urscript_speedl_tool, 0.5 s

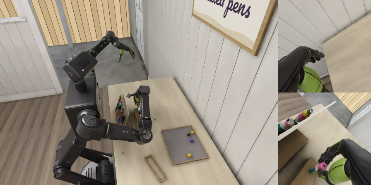R -52 916 1031, 0 100 0, -35 0 94, 11, tips 15 33 125, 24 58 126, 6 60 126, -10 42 56, -22 41 51. L -132 688 1325, 0 100 0, -95 0 -30, 96, tips 15 12 123, 21 -106 124, 4 -106 125, -13 -107 122, -28 -104 102. Base. Camera 1035, -3 62 79, 100 5 0

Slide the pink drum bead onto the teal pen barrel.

speedl(in_tool([0.000, 0.001, -0.002, 0.00, 0.00, 0.00]), a=5) # right
rq_move(207) # right
set_thumb([-0.004, -0.029, 0.005]) # right
set_index([0.002, 0.020, 0.002]) # right
set_middle([0.000, 0.018, 0.004]) # right
set_ring([0.000, 0.000, 0.000]) # right
set_little([0.000, 0.000, 0.000]) # right
speedl(in_tool([0.000, 0.000, 0.000, 0.00, 0.00, 0.00]), a=5) # left
rq_move(0) # left
set_thumb([0.000, 0.000, 0.000]) # left
set_index([0.000, 0.000, 0.000]) # left
set_middle([0.000, 0.000, 0.000]) # left
set_ring([0.000, 0.000, 0.000]) # left
set_little([0.000, 0.000, 0.000]) # left
set_base([0.000, 0.000, 0.000])
